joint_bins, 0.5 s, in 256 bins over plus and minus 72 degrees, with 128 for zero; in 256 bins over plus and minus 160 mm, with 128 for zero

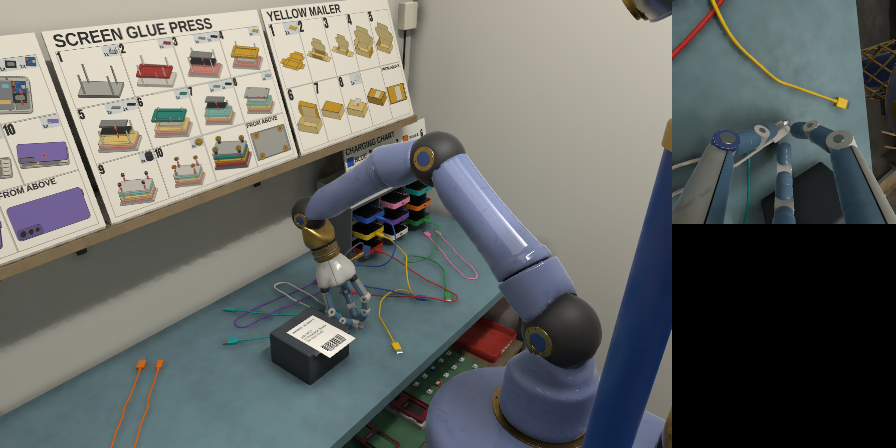R joints 16 50 21 82 -22 77 -122, 500 -48 29, -42 -11 -90, -65 73 21, 18, tips 0 -17 147, 15 8 146, -15 9 146. Torso joints 460. Base. Camera -130 734 759, 59 -67 -45, -75 -66 0

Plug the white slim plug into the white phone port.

128 129 128 128 128 127 128 34 128 126 128 128 128 128 128 128 128 128 128 128 128
